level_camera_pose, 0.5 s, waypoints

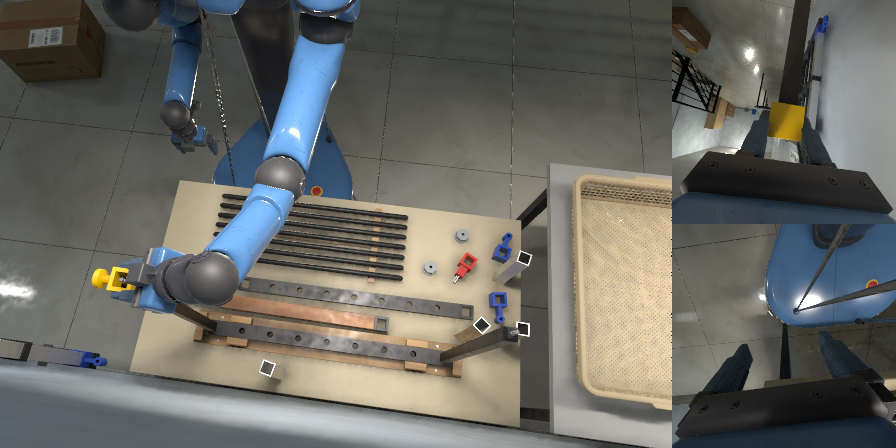R -463 1373 746, 1 100 7, 100 0 -6, 94. L -366 792 180, -81 57 11, -14 0 -99, 39. Base. Camera 2010, -1 94 33, 100 2 0
R384843437501600507600500494094 L408698295419557511486500401039 B500500500

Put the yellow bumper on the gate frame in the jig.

L409745295419557511486500401000
